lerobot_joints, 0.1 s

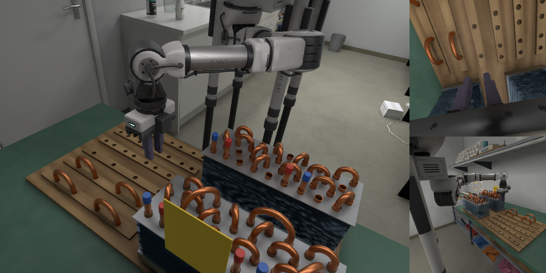R joints -56 102 89 97 78 90 49, 758 66 183, -1 1 -100, -100 -1 1, 22. Torso joints 672. Base. Camera 1113 415 596, -69 -41 -59, -55 83 7
{"j1.pos": -56.3, "j2.pos": 101.7, "j3.pos": 89.5, "j4.pos": 97.2, "j5.pos": 78.4, "j6.pos": 89.7, "j7.pos": 48.8, "grip.pos": 20, "t1.pos": 671.6, "forward.pos": 0.0, "left.pos": 0.0, "turn_left.pos": 0.0}

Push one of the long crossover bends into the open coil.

{"j1.pos": -49.5, "j2.pos": 99.0, "j3.pos": 92.8, "j4.pos": 91.8, "j5.pos": 81.3, "j6.pos": 87.2, "j7.pos": 47.7, "grip.pos": 20, "t1.pos": 671.6, "forward.pos": 0.1, "left.pos": 0.0, "turn_left.pos": 0.0}
